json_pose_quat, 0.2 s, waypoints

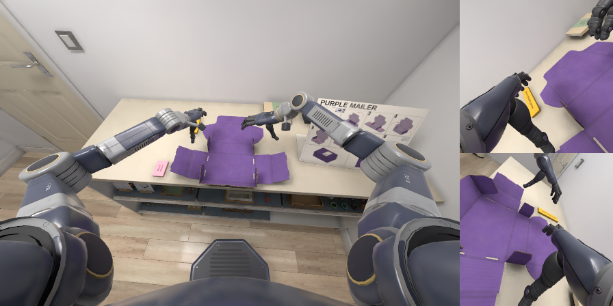R 604 -138 115, 2 5 -100, 38 92 5, 96, tips 15 -36 106, 21 129 107, 4 130 108, -13 131 104, -31 124 85. L 643 149 119, 20 -6 -98, -94 27 -21, 96, tips 15 33 111, 20 -126 110, 4 -120 113, -13 -113 113, -29 -97 104. Base. Head 0 54. Camera 108 0 654, 59 0 -81, 0 -100 0
{"right": {"position": [0.604, -0.138, 0.115], "rotation": [0.003, 0.192, 0.981, 0.026], "gripper": 0.096, "thumb": [0.015, -0.036, 0.106], "index": [0.021, 0.129, 0.107], "middle": [0.004, 0.130, 0.108], "ring": [-0.013, 0.131, 0.104], "little": [-0.031, 0.124, 0.085]}, "left": {"position": [0.643, 0.149, 0.119], "rotation": [0.064, -0.597, 0.795, -0.084], "gripper": 0.096, "thumb": [0.015, 0.033, 0.111], "index": [0.020, -0.126, 0.110], "middle": [0.004, -0.120, 0.113], "ring": [-0.013, -0.113, 0.113], "little": [-0.029, -0.097, 0.104]}, "base": [0.000, 0.000, 0.000], "head": [0.000, 0.941]}

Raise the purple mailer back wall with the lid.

{"right": {"thumb": [0.015, -0.036, 0.107], "little": [-0.031, 0.125, 0.083]}, "left": {"rotation": [0.065, -0.597, 0.795, -0.085], "thumb": [0.015, 0.036, 0.106], "index": [0.021, -0.129, 0.107], "middle": [0.004, -0.131, 0.108], "ring": [-0.012, -0.131, 0.104], "little": [-0.030, -0.124, 0.084]}, "head": [0.001, 0.939]}
